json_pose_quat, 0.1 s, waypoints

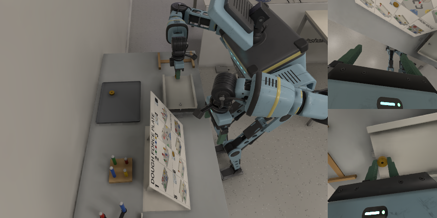R 411 -166 86, -1 1 -100, 14 99 1, 27. L 435 348 288, 0 0 -100, 0 -100 0, 110. Base. Camera 730 787 1006, -15 -61 -77, -97 25 -1
{"right": {"position": [0.411, -0.166, 0.086], "rotation": [0.003, -0.073, -0.997, -0.003], "gripper": 0.027}, "left": {"position": [0.435, 0.348, 0.288], "rotation": [0.000, -1.000, 0.000, 0.000], "gripper": 0.110}, "base": [0.000, 0.000, 0.000]}

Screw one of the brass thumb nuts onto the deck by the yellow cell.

{"right": {"position": [0.413, -0.165, 0.086], "rotation": [0.003, -0.405, -0.914, -0.003], "gripper": 0.000}, "base": [0.000, 0.000, -0.001]}
